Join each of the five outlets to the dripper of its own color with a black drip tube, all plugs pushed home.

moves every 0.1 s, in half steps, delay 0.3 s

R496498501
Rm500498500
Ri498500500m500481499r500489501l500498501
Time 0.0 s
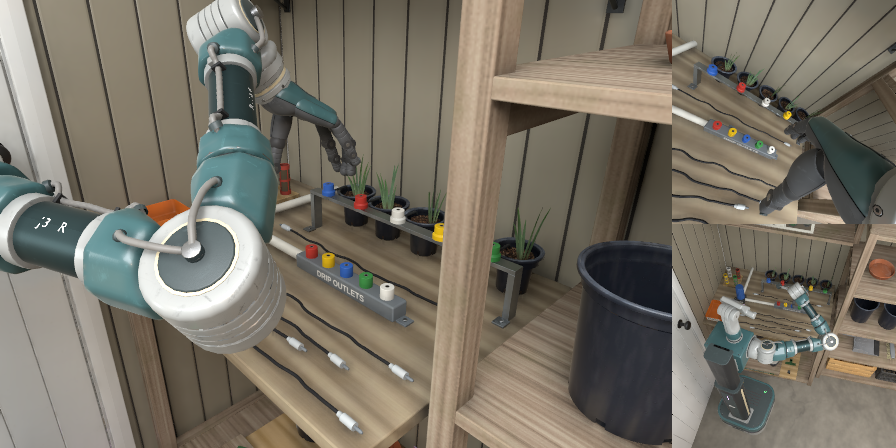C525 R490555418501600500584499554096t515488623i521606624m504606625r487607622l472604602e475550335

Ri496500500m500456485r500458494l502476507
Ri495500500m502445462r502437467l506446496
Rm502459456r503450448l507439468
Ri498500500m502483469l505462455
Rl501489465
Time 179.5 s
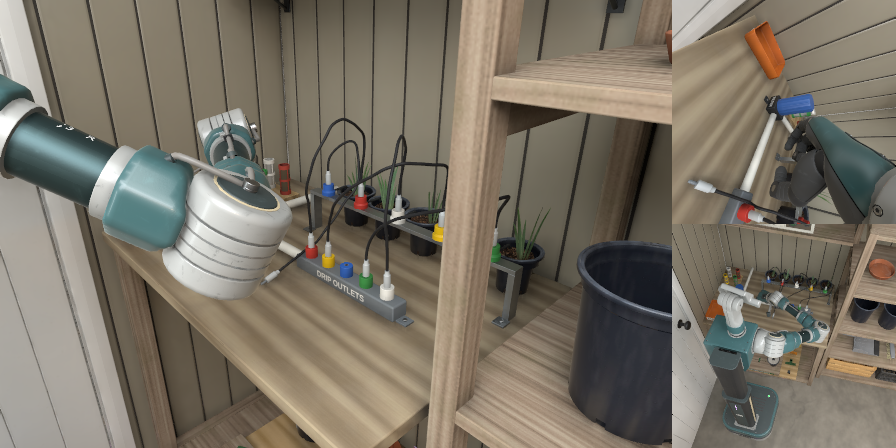C525 R465589463540588526445500584015t517526606i517568608m506543575r490541566l478539559e474547352

R518592463481506533500
R510598476487504522500
R502576489e487524508
R498544498
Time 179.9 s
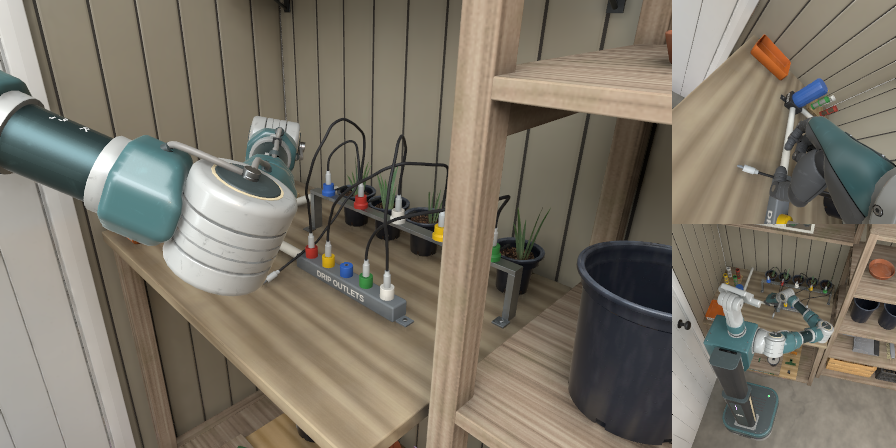C525 R470597451513599508450500587015t517526606i517568608m506543575r490541566l478539559e475544348

R498518500
R496506501
hold
hold
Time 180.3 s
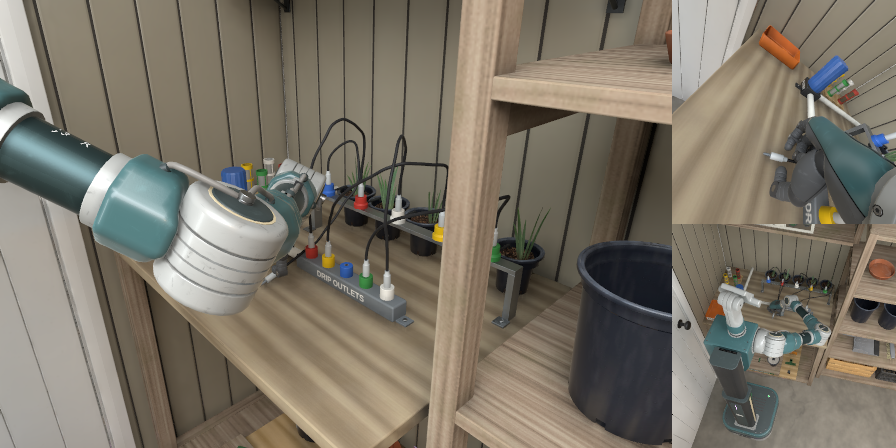C525 R472613448503600502452500588015t517526606i517568608m506543575r490541566l478539559e473549349

hold
R498500502500498500500
R499502504498492502500
R497504509496488503500
R498506511497486505500
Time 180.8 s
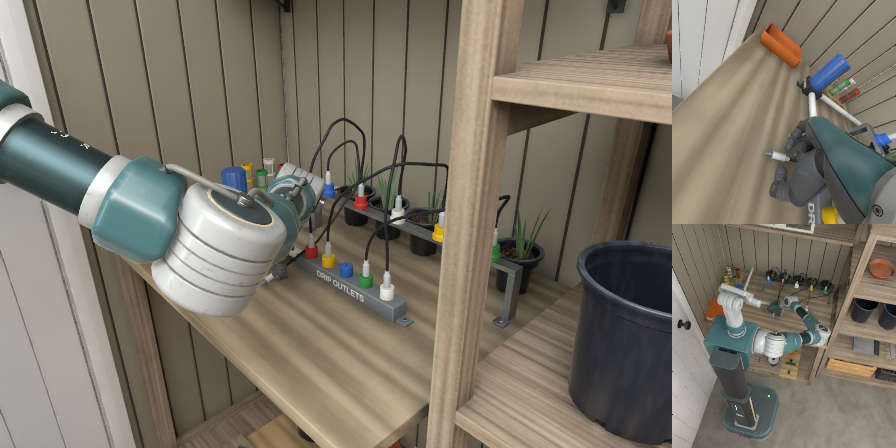C525 R471614448503600502452500588015t517526606i517568608m506543575r490541566l478539559e473550349

R497506509499486504500
R499506508498488502500
R499506506498488502500
R497506507498488502500
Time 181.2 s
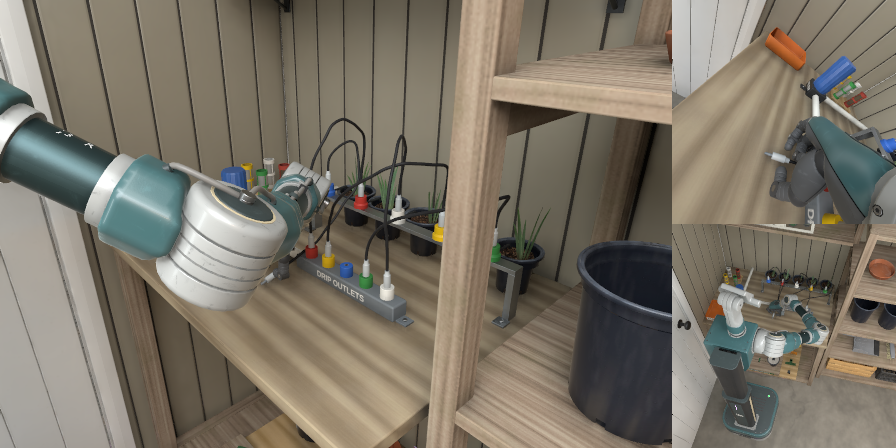C525 R471615449501600500446500584015t517526606i517568608m506544575r490541566l478539559e472550353

R499508504498492502500
R497510505498496500500
R496508501
hold
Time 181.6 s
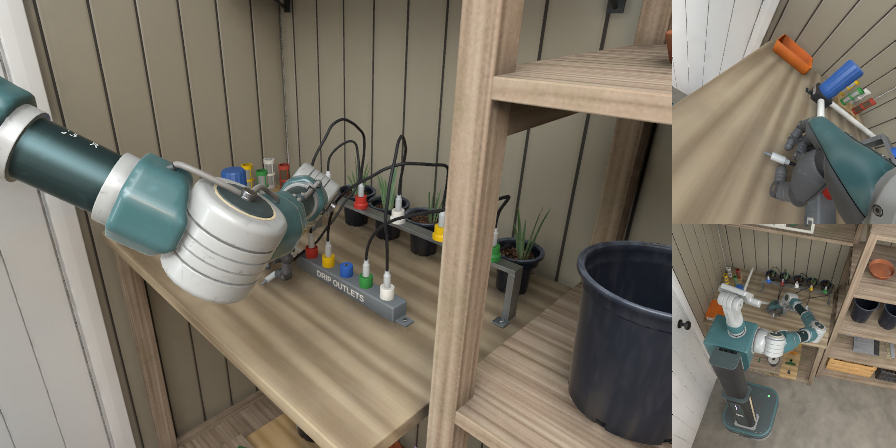C525 R472617450499600499438500579015t517526606i517568608m506544575r490541566l478539559e472551357

R498500500500500500500
hold
hold
R498498500t500504500i500495500
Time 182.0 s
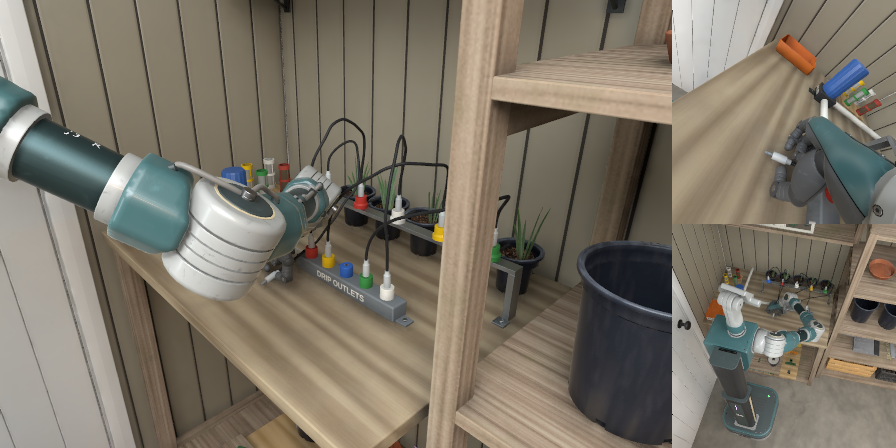C525 R471618451498600498437500578015t517526606i517568608m506543575r490541566l478539559e471552358

hold
Rt500504500i500495500
Ri500495500
Rt500502500i500495500
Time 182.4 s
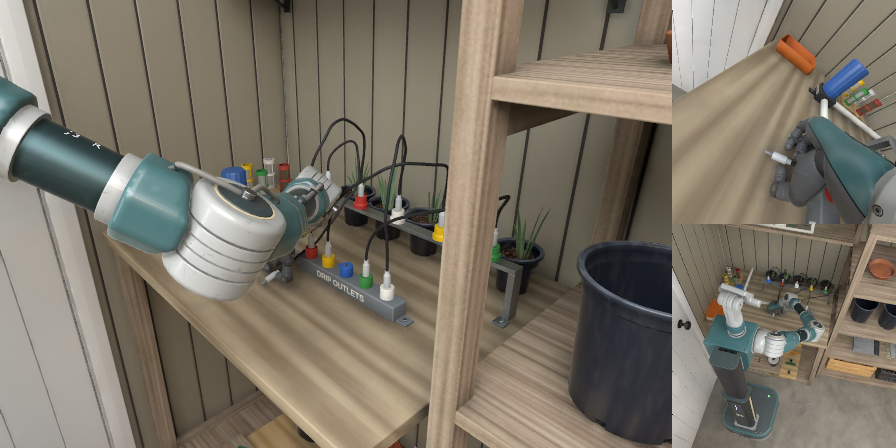C525 R472618451498600498437500578014t517526606i517567608m506543575r490541566l478539559e471552359

Rt500502500i500495500
Rt500503500i500495500
Rt500504500i500495500
Rt500504500i500495500
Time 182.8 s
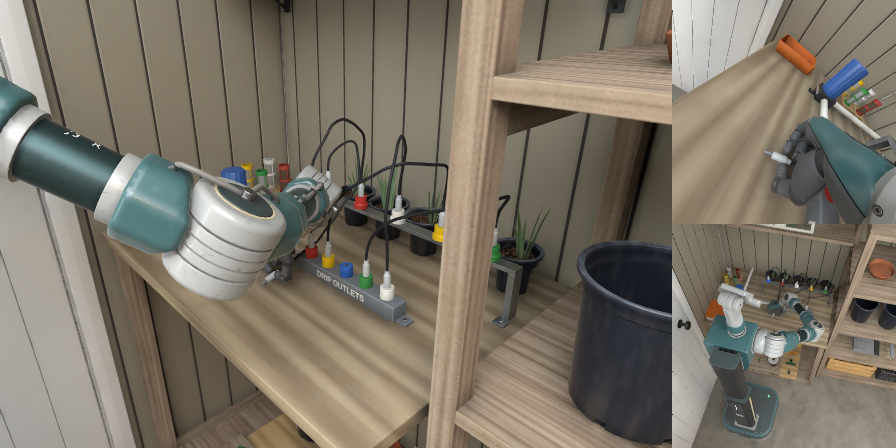C525 R472618451498600498437500578006t517531606i518560608m507543575r490541566l478539559e471552359

Rt500500499i500499499
Rt501505497i501494496m500500498r500500499l501500499
Rt501510494i502490493m500500497r500500497l501500497
Rt502514492i503487491m500500497
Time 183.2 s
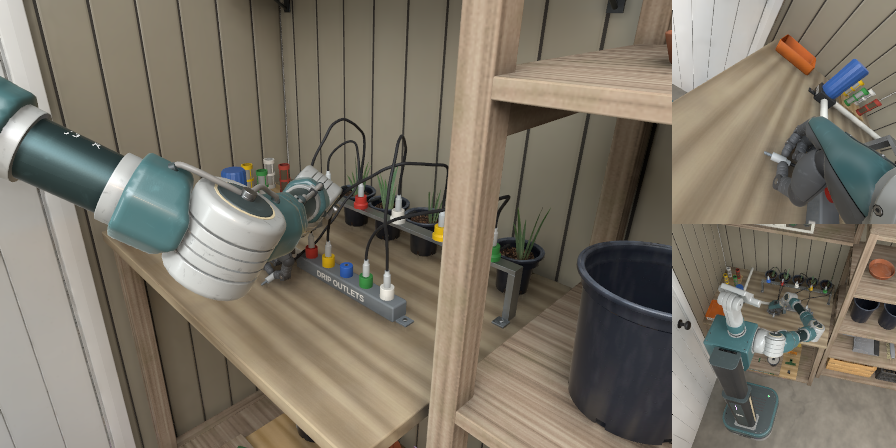C525 R472618451498600498437500578001t517533607i518556609m507543575r490541566l478539559e471552359

Rm500500497r500500497l501500497
Rt502515491i503486491m500500497r500500497l501501497
Rt501515492m500500497
Rm500500497r500500497l500500498
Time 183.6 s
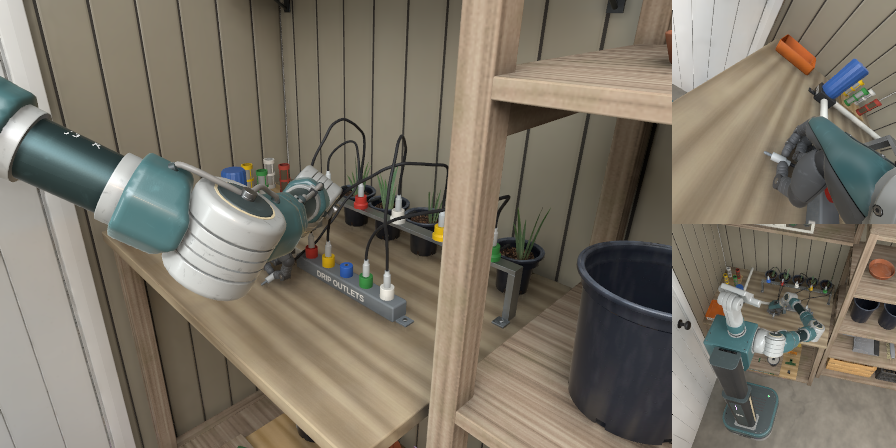C525 R472618451498600498437500578001t517533607i519556608m507544572r490541564l479539557e471552359

Rm500500497l500500498
Rt501515491m500500497r500501497l500500498
Rt500508496i501493496m500500499r500500499l500500499
R498500500t500500499i500499500m500500502r500500501l500500501
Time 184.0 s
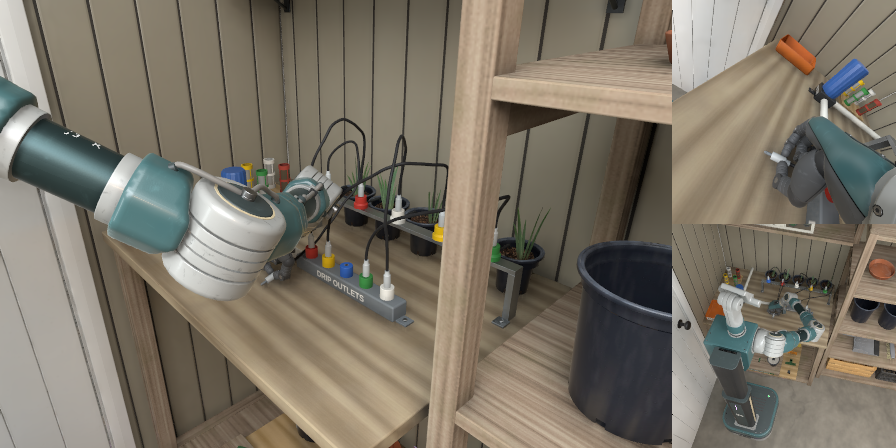C525 R472618451498600498437500578001t518534607i519555608m507544568r490540560l479540554e471552359

R498502500t500499500i500501500
R498504500t500498500i500502500
R498504500t500497500i500503499r500500501
Rt500496500i500503500
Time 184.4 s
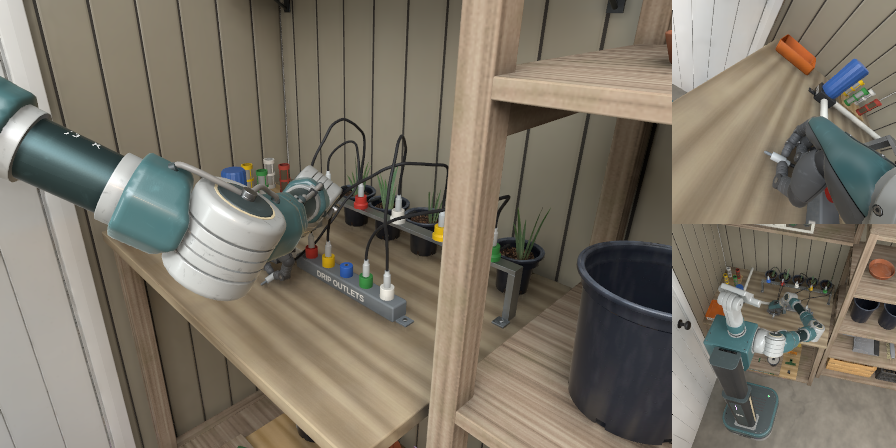C525 R472618451498600498437500578001t518533607i519555608m507544567r490540559l479540553e471552359

Ri499506500m500500502r500500502l500500502
Rt500500499m500500504
Rt500502500m500500505r500500502
Rt500505500i501495500m499500504r500500505l501499504
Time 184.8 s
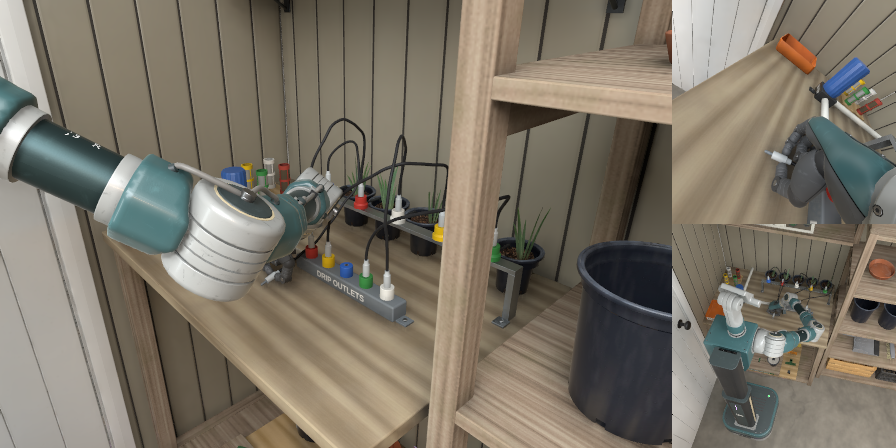C525 R472619451498600498437500578006t518530607i519558608m507544568r490540560l479540554e471552359

Rt500505500i501495500
Rt500505500i501495500
Ri500495500
Rt500500499i500497499
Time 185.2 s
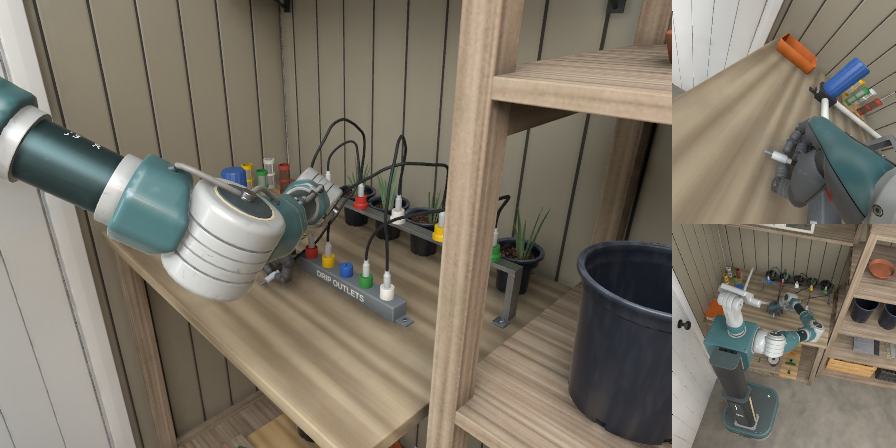C525 R472619451498600498437500578007t518531607i518562608m507544573r490540563l479539556e471552359

Rt501505496i501493495m500500498r500500497l500501498
Rt501511493i502489492m501500497l500500497
Rt501512493i502489493m501500497r500500497l501500497
Rt501513493i502487493m500500497r500500497l501501498
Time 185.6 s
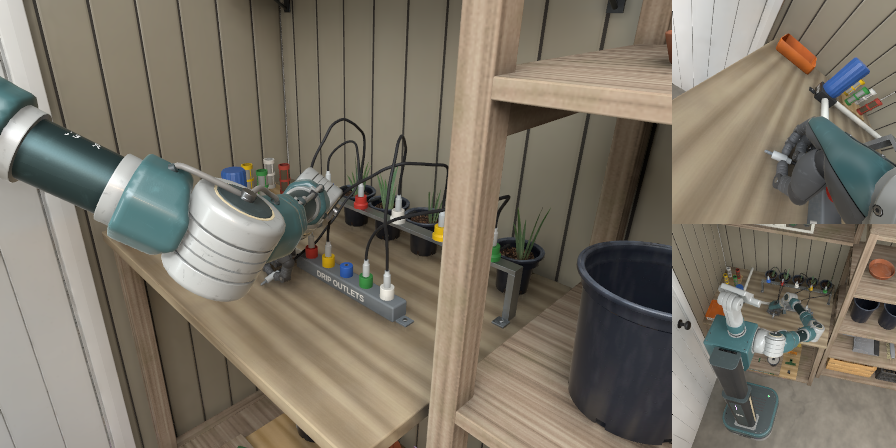C525 R472619451498600498437500578001t518534607i518557609m506543574r490540566l479539559e471552359

Rt501512494m500500497r500500497l501501498
Ri502487493m500500497r500500497l500500498
Rm500500497r500500497l500500498
hold
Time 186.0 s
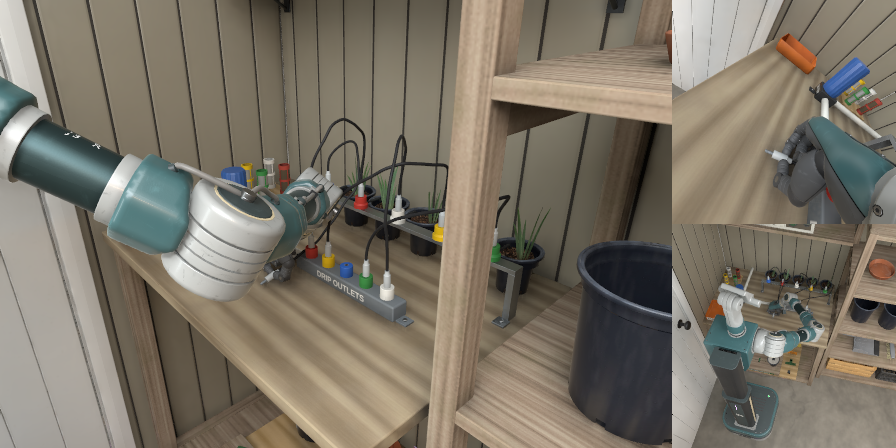C525 R472619451498600498437500578000t518535605i519556607m507544570r490540563l479539556e471552359

Rt502513493m500500497r500501497l500501498
hold
hold
Rm500501498r499501499l500501499
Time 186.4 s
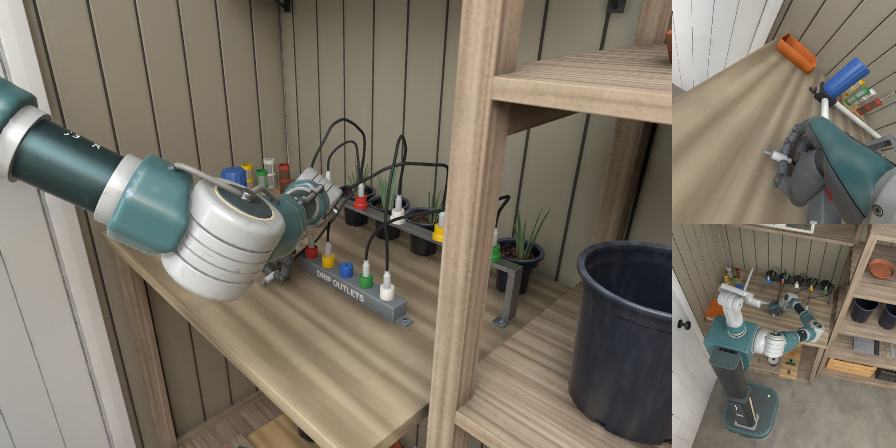C525 R472619451498600498437500578000t517535606i520556608m506544567r490540559l479540553e471552359

R498498500t503520487i503481486m500501499
R498494500t505529478i505474477r499501499
R498488500t505529477i506473476r500501499
R498482500t506530476i507472475m500501499
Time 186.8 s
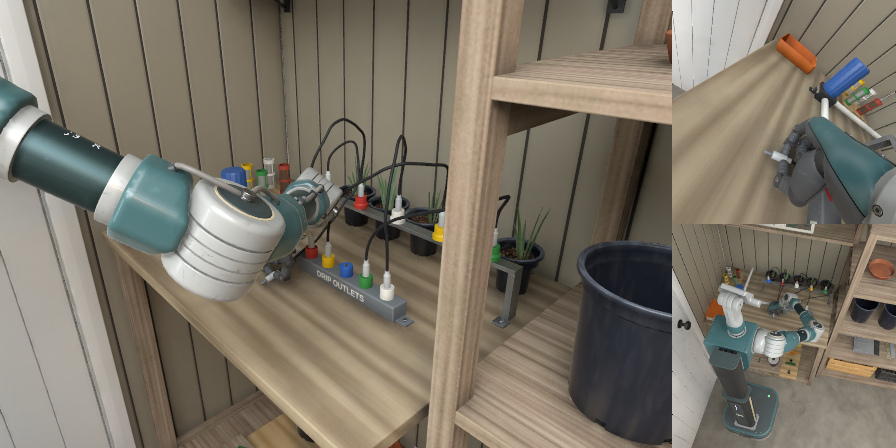C525 R472619451498600498437500578000t517535606i520556608m507544564r490542557l478541552e471552359

R498464500t505529477
R498434500
R504408497503500495500e523458478
R511392492510500486500e527448463
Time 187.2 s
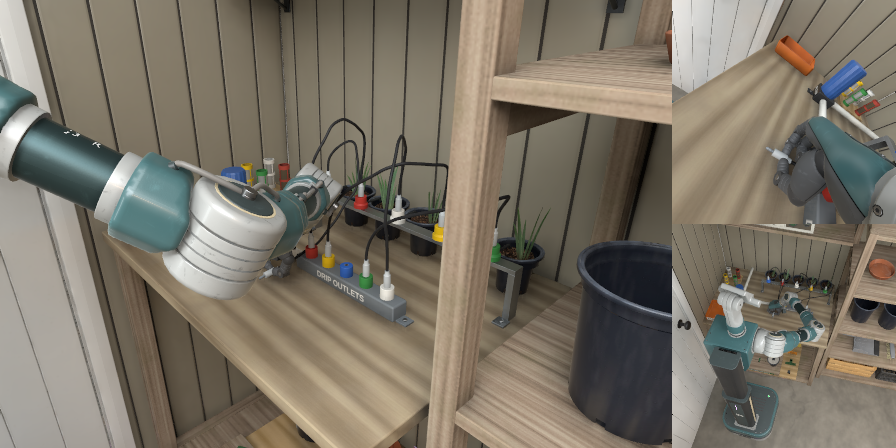C525 R472616451498600498437500578000t519537605i519557608m507545563r490543556l478541551e472552359

R520406487520502475500
R530436483527504465500
R535468480532504460500
R539486480534504458500
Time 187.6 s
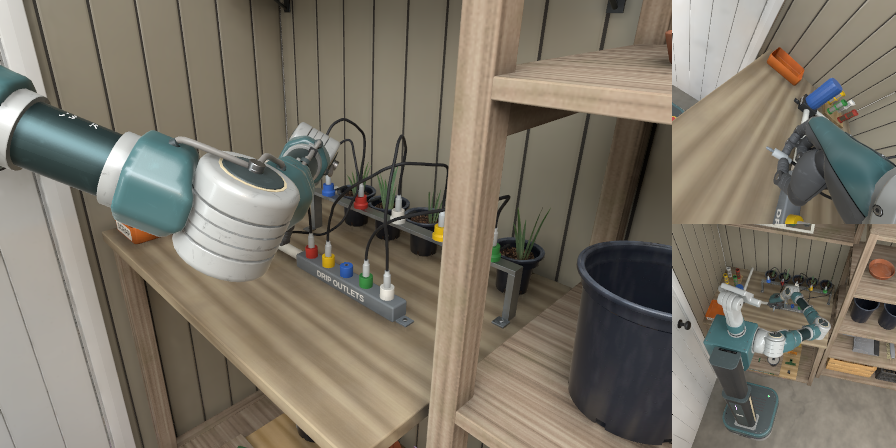C525 R474597450505600503437500578000t518538606i518557608m506545563r490543556l478541551e476544354

R538496482534502456500
R538500482534502456500
R540504484534504456500
R542506483534504456500
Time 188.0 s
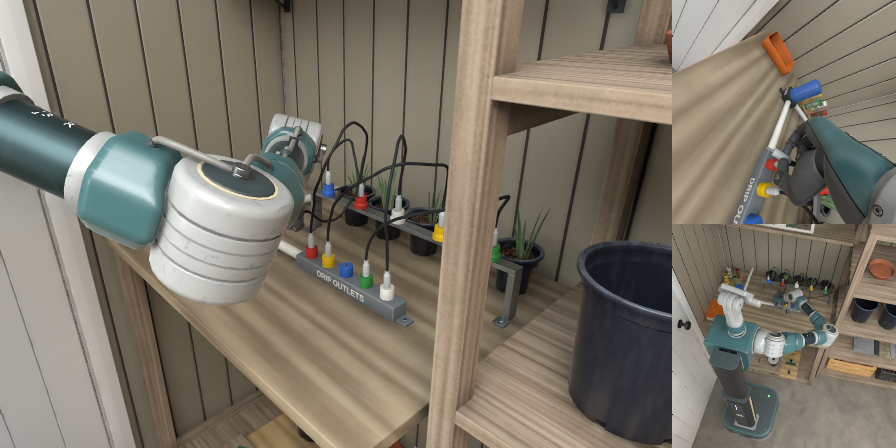C525 R483591447532591525439500579000t518538606i518557608m506545563r490543556l478541551e476540339

R542508483534504456500
R540510486534504456500
R543514489534504456500
R547518492533504454500
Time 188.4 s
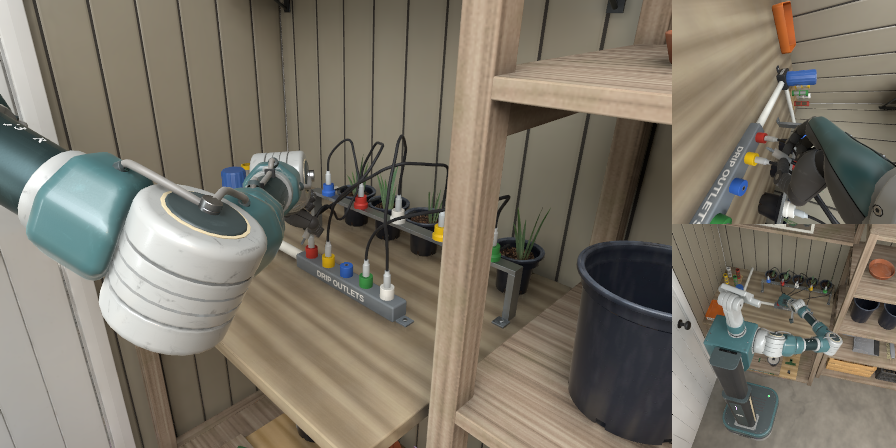C525 R492590444558569543441500580000t518538606i518557608m506545563r490543556l478541551e472542327

R546524495526504461500
R535526501516504475500
R523520506508502487500t504528478i508471474
R511512506
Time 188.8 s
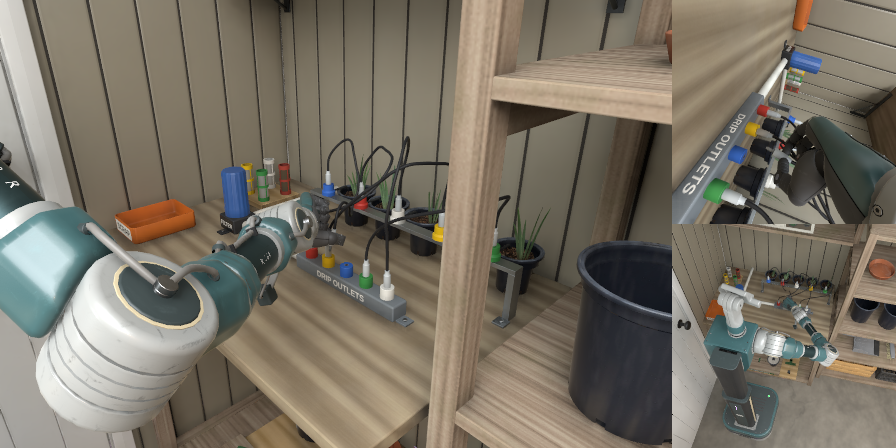C525 R503592442576537554442499582000t518538606i518557608m506545563r490543556l478541551e462553321

hold
hold
hold
hold
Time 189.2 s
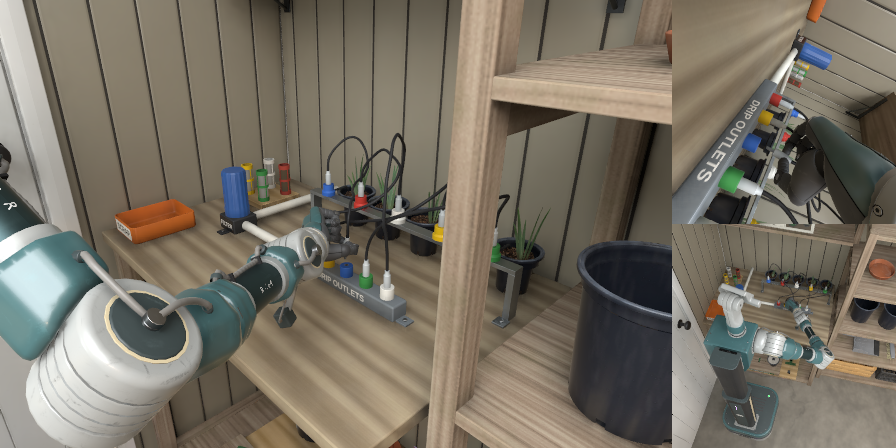C525 R507596443579527555443500582000t518538606i518557608m506545563r490543556l478541551e458560323

hold
R498506498497500496500
R497512494495500495500
R497516494495500497500
R498512498
R499508504
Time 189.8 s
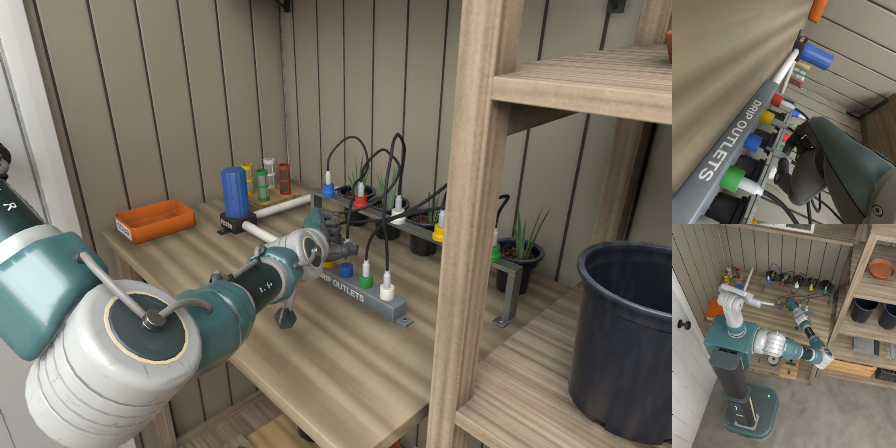C525 R507597443579527555443501582000t518538606i518557608m506545563r490543556l478541551e458560323

R499504506i508470473
R501502506
R499502504
R496504501
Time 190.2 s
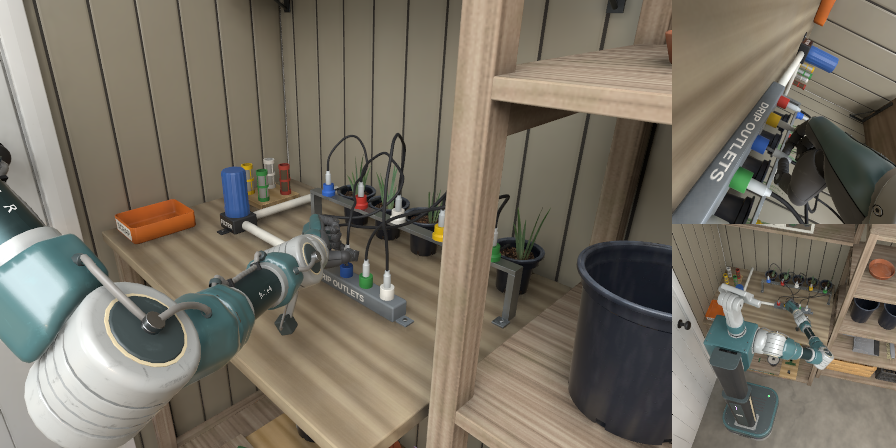C525 R508599443579527554443503582000t518538606i518557608m506545563r490543556l478541551e457561323

R493506497
R495506497
hold
hold
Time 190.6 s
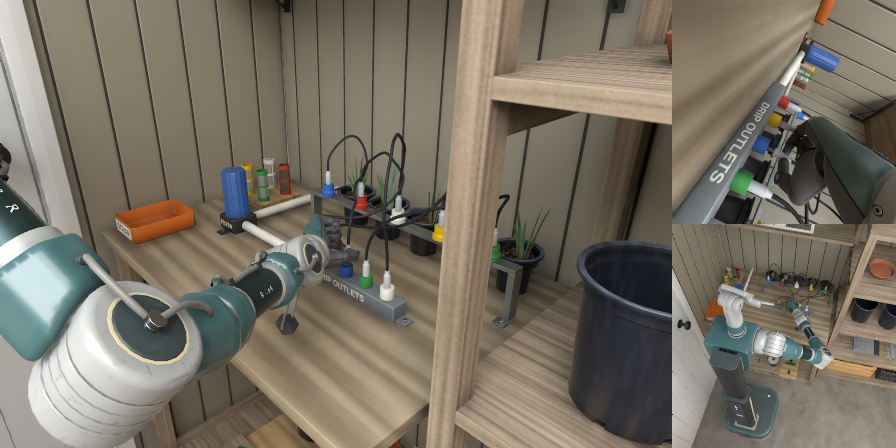C525 R508599443579527555443503582000t518538606i518557608m506545563r490543556l478541551e457561324

hold
R497512496
R499518492i508470471
R500526490
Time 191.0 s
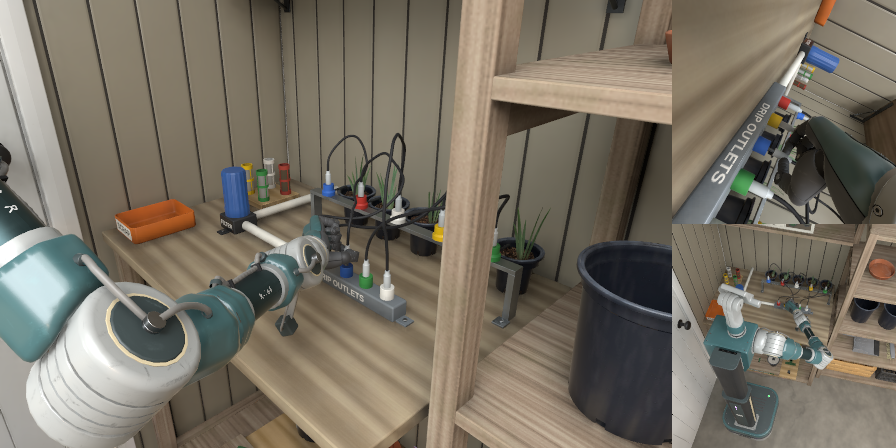C525 R508599443579527555443503582000t518538606i518557608m506545563r490543556l478541551e457561324

R500530490
R502532489t505525480
R502538488
R502542488t506525478i508468474
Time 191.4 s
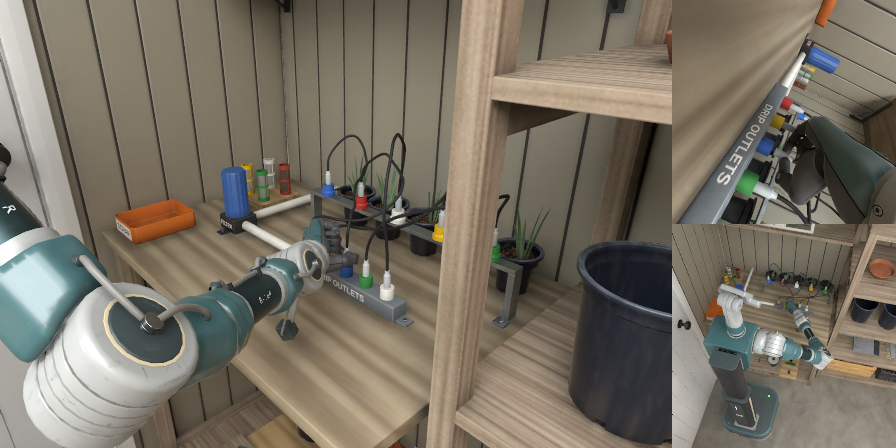C525 R508601442579526555442502582000t517540605i518559608m506545563r490543556l478541551e457562324

R504542487
R504540487
hold
hold
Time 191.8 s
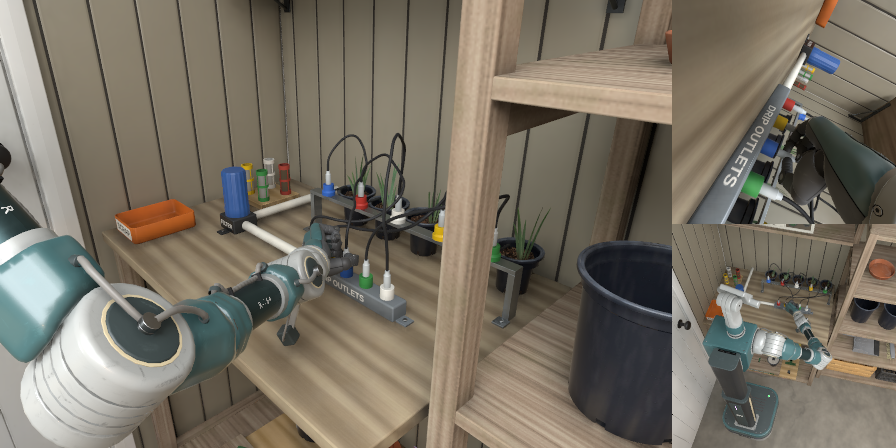C525 R508603442579525556442501582000t513541604i518561607m506545563r490543556l478541551e457562324

hold
R508536489
R512538488
R512536488
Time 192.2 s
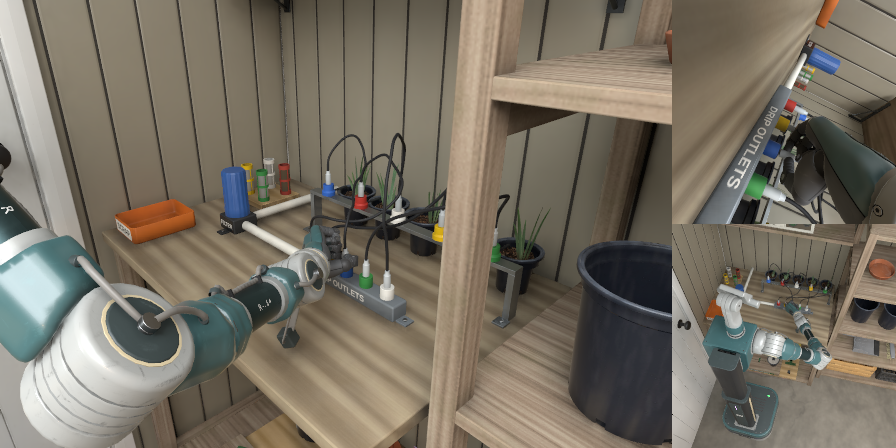C525 R508603442579525556442501582000t512542603i518561607m506545563r490543556l478541551e456563325

hold
Rt509522481i508465475
hold
hold
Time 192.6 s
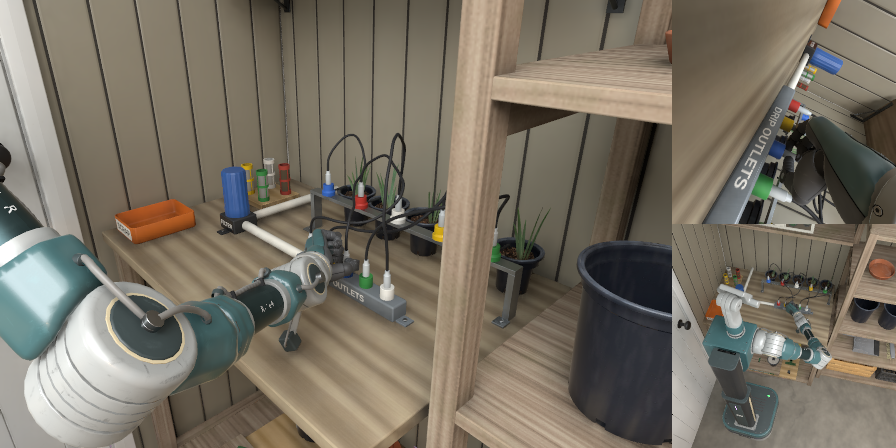C525 R508605442579526556442501582000t513543603i518563607m506545563r490543556l478541551e457563325

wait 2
R498510498t507518487i506472484
R489498510t503506496i502489496
R487496510t500500499i500500501
R490496504t499501499i500503500
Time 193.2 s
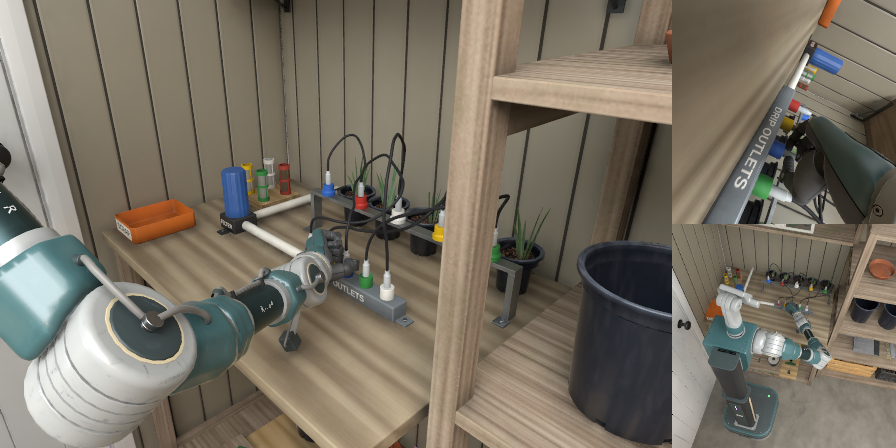C525 R508605442579526555442501582000t513543603i518563607m506545563r490543556l478541551e457563325

R483492497t499500499
R472486488500500500500t500500499i500503499
R458476476497500507500t501495499i499506499m500499502r500499501l500499501
R448466468494500515500t503488502i499506500m500499505r500497503l500499504
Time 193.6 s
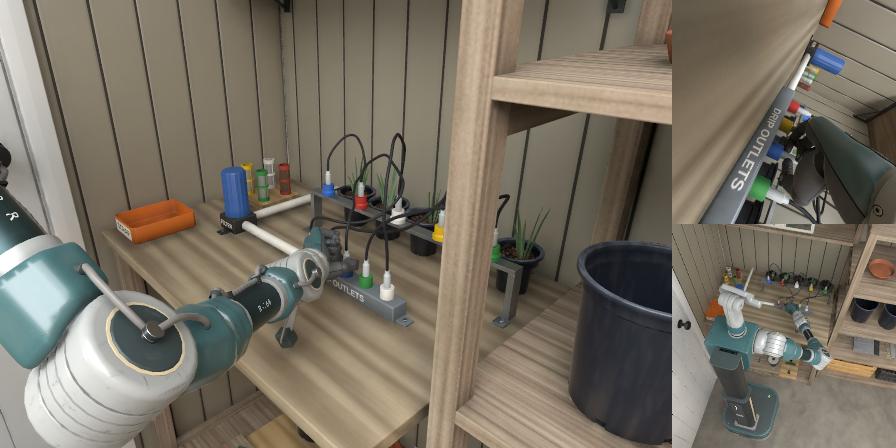C525 R508605442580527554443503582000t513539604i518563608m506545563r490543556l478541551e456564325

R440458455493500517500t503488504i499503501m500500506r500498506l500499503
R433458448492500515500t503493502i500499501m500500506l501499506
R444470454495500509500m500500505r500500503
R461482470499500504500m500499505r500500502l501499504
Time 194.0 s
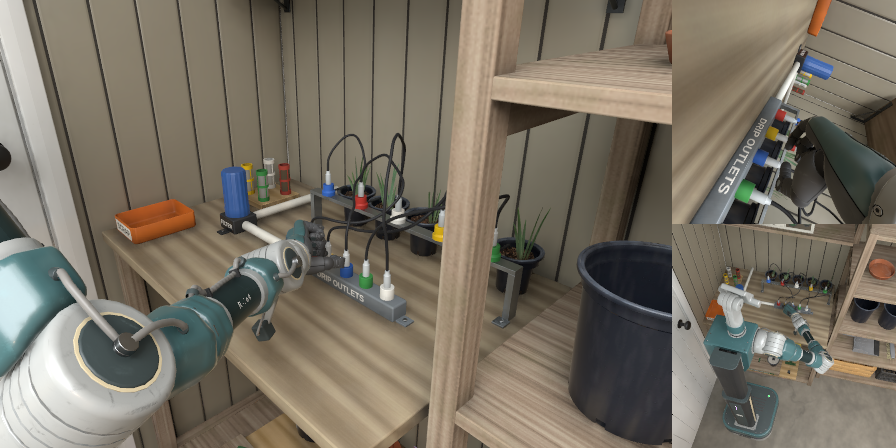C525 R499600438577534554443501582011t514531605i517569607m506544566r490540558l478540553e454562318

R479492485r500500502l500500502
Rr500500502l500500501
Rr500500502
R498500500r500500502
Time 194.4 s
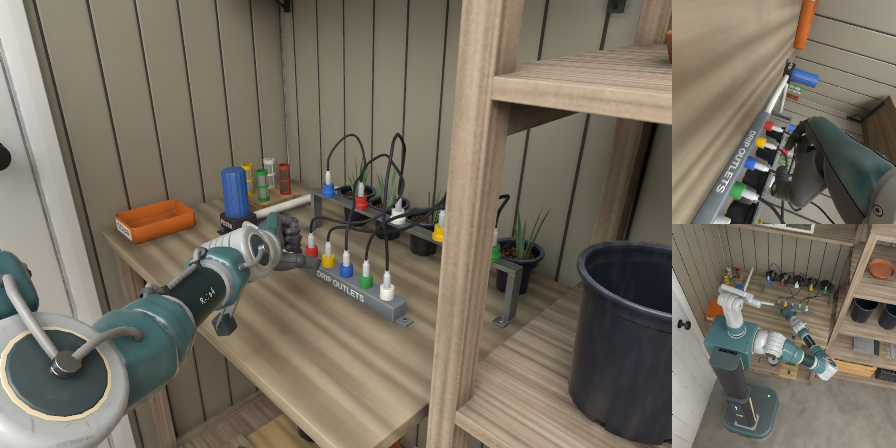C525 R489594429575540553443500582014t517527606i517567608m506544573r490540563l479539559e450557308

hold
hold
hold
hold
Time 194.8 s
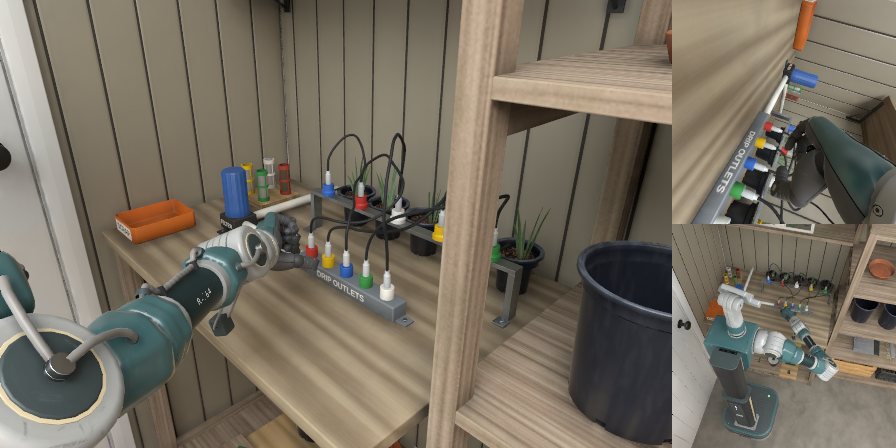C525 R488594429575540552443500582014t517527606i517567608m506544574r490540566l479539559e449557307

hold
hold
hold
hold
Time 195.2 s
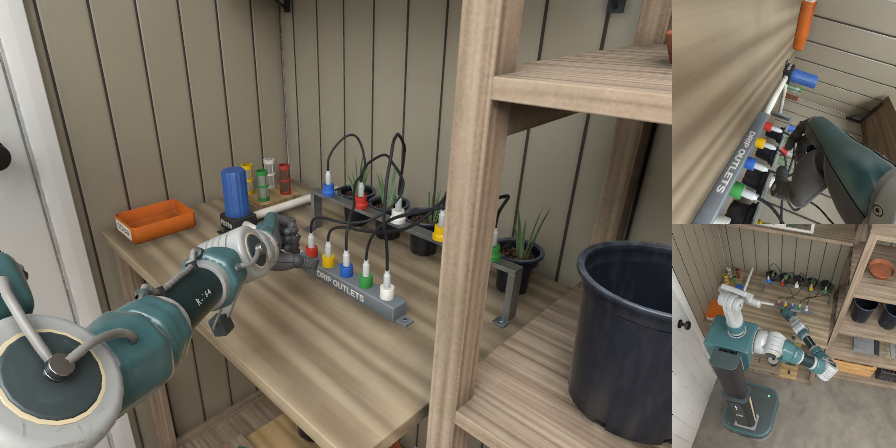C525 R488594429575540553443500582014t517527606i517567608m506544574r490540566l479539559e449557307

hold
hold
hold
hold
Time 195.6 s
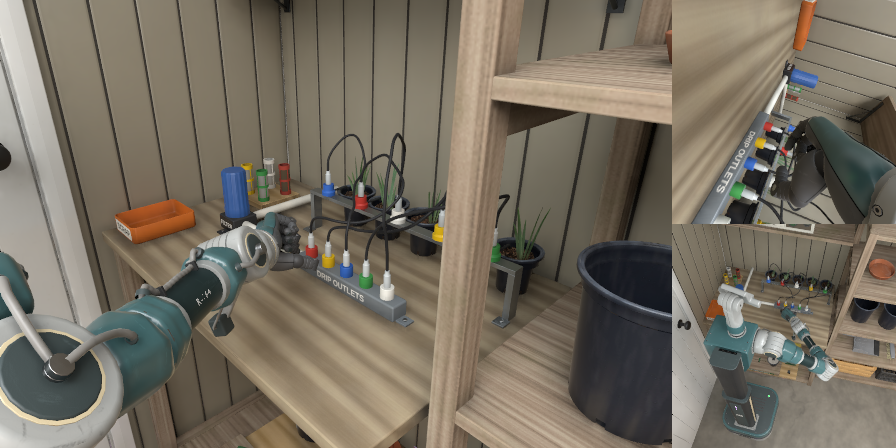C525 R488594429575540553443500582014t517527606i517567608m506544574r490540566l479539559e449557307

done
